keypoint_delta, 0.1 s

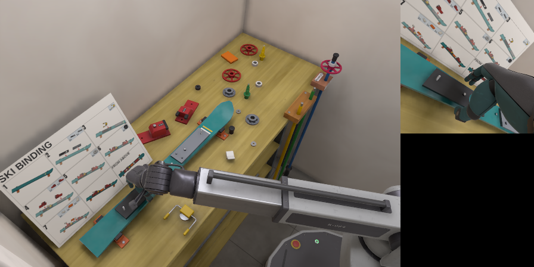R -194 941 493, 1 100 1, -70 0 71, 64, tips 15 7 122, 24 87 123, 6 87 123, -8 29 73, -18 31 64. Base. Camera 1019, 0 79 61, 100 0 0

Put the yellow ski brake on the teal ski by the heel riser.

R520489495479503498503497507t500501500i499500500m500500500r500501503l500501505 B500500500
